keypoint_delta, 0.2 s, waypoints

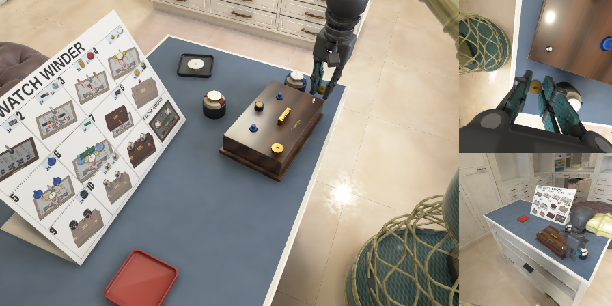R 254 589 735, 0 100 -1, -86 0 51, 22. Base. Camera 653, 2 76 65, 100 -3 0

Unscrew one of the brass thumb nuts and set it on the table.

R504532504489501508511501495
